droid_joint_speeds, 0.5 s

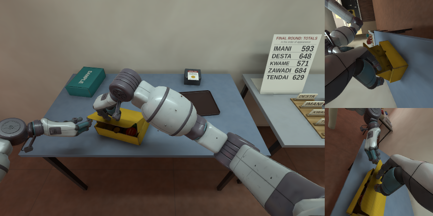R joints 51 15 -50 108 37 -81 -6, 612 127 208, 16 -8 -98, 45 89 0, 18, tips 21 39 153, 30 78 155, 6 77 154. L joints 23 52 -20 98 113 -51 -142, 663 281 152, 80 -37 -47, 42 91 0, 26, tips 21 -35 153, 30 -81 154, 6 -81 154. Torso joints 550. Base. Head -10 47. Camera 129 -14 750, 67 -12 -73, -17 -98 0

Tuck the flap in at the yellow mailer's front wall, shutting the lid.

[-0.04, 0.00, -0.02, 0.01, -0.04, 0.03, 0.01, 0.85, 0.000, 0.000, 0.000, 0.000, -0.003, -0.002, 0.000, 0.000, 0.000, 0.67, -0.06, -0.37, -0.44, -0.34, -0.37, 0.60, 0.44, 0.000, 0.035, 0.000, 0.000, -0.035, 0.000, 0.000, -0.036, 0.000, 0.001, 0.000, 0.000, 0.000, 0.00, 0.00]
